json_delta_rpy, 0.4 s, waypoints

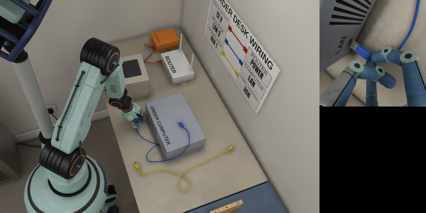R 324 252 25, 33 -2 -94, -94 -7 -33, 13, tips 0 28 102, 8 1 134, -8 1 134. Base. Camera 154 -513 1308, 19 52 -83, 94 -33 1

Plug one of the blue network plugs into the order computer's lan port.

{"arm": {"position": {"x": 7.7, "y": 0.2, "z": -0.4}, "rotation": {"roll": 0.2, "pitch": -0.9, "yaw": 0.0}, "grip": 0.00, "thumb": {"thumb_x": 0.0, "thumb_y": -0.1, "thumb_z": -0.3}, "index": {"index_x": -10.3, "index_y": -1.9, "index_z": -6.6}, "middle": {"middle_x": 10.0, "middle_y": -1.4, "middle_z": -6.5}}, "base": {"forward": -0.2, "left": 0.4, "turn_left": 0.0}}
